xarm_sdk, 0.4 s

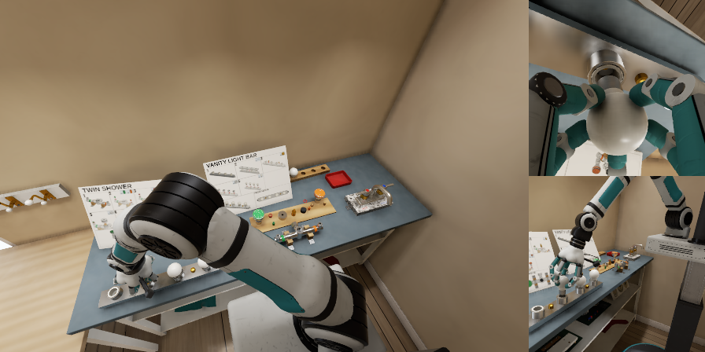R 392 527 119, 16 28 -94, 42 85 33, 44, tips 0 -30 146, 29 -9 146, 18 25 146, -17 24 145, -29 -9 146. Base. Camera 18 166 910, 66 -21 -72, -30 -95 0
arm.set_servo_cartesian([391.6, 526.7, 118.8, 160.9, 1.1, 153.1])
arm.set_gripper_position(238)
arm.move_thumb(0.0, -29.8, 145.7)
arm.move_index(29.1, -9.1, 145.6)
arm.move_middle(18.1, 24.8, 145.8)
arm.move_ring(-17.3, 24.4, 145.2)
arm.move_little(-29.3, -9.3, 145.6)
base.move(0.0, 0.0, 0.0)

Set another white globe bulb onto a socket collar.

arm.set_servo_cartesian([391.3, 526.7, 116.5, 160.9, 1.0, 153.1])
arm.set_gripper_position(159)
arm.move_thumb(0.0, -21.3, 142.0)
arm.move_index(17.1, -4.4, 140.6)
arm.move_middle(9.7, 10.8, 138.8)
arm.move_ring(-10.5, 15.8, 141.2)
arm.move_little(-16.6, -5.0, 139.8)
base.move(-0.1, -0.1, 0.0)
